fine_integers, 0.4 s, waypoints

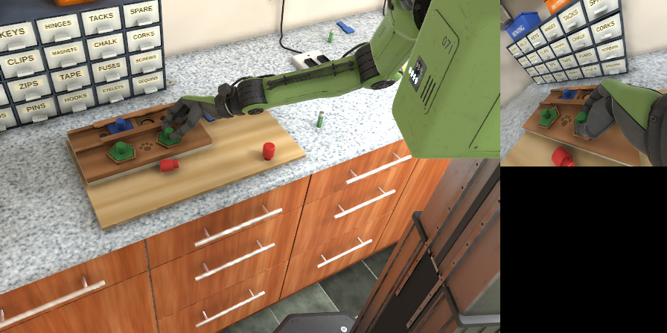R 482 -380 978, 68 43 -59, 50 -87 -6, 14, tips 15 27 124, 16 68 125, 7 44 65, -10 42 57. Base. Camera 419 464 1722, -12 -69 -71, -99 9 8
48158,-38042,97839,-24954,-6213,-12421,1371,1515,2726,12415,1567,6758,12537,664,4435,6477,-976,4224,5733,0,0,0

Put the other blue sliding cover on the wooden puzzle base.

47968,-38221,98476,-24940,-6222,-12397,2063,1507,2171,12414,1472,7152,12543,664,4414,7166,-972,4059,6474,3,0,-1
